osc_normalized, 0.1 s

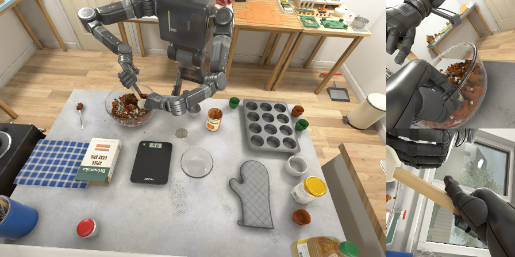R 566 -95 227, 94 -10 -31, 18 95 25, 0, tips 64 97 77, 23 43 57, 5 44 53, -13 42 47, -29 39 44. L 497 18 103, -11 -40 -91, 23 88 -42, 0, tips 17 -39 124, 21 -53 125, 4 -49 125, -12 -46 122, -27 -51 109. Base. Camera 1067 416 865, -55 -17 -82, -35 94 4

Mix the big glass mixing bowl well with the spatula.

[-0.001, 0.039, -0.026, -0.110, -0.002, -0.001, 1.00, 0.000, 0.000, 0.000, 0.000, 0.000, 0.000, 0.000, 0.000, 0.000, 0.000, 0.000, 0.000, 0.000, 0.000, 0.000, 0.000, 0.000, 0.000, 0.000, 0.000, 0.000, 1.00, 0.000, 0.000, 0.000, 0.000, 0.000, 0.000, 0.000, 0.000, 0.000, 0.000, 0.000, 0.000, 0.000, 0.000, 0.000, 0.000, 0.000, 0.000]
